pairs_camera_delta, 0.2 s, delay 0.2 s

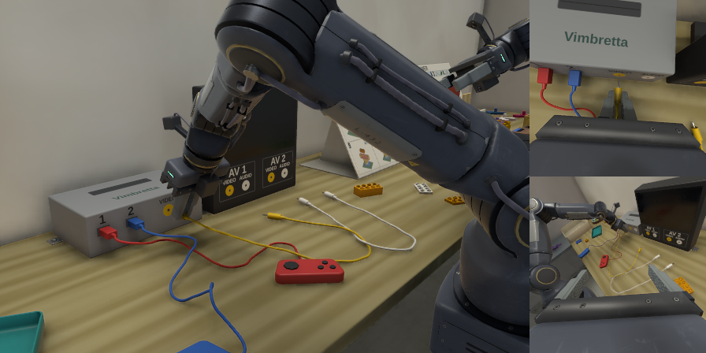R 348 -170 882, -85 49 -18, -20 1 98, 110. L -155 64 840, -36 74 56, 68 -21 71, 11. Camera 365, 1 -96 -29

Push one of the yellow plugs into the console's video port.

R: position x=+0 y=+0 z=+0 rotation rx=+0.0 ry=+0.0 rz=+0.1 | L: position x=-3 y=+0 z=+2 rotation rx=-0.1 ry=+0.2 rz=+0.0 grip=-11
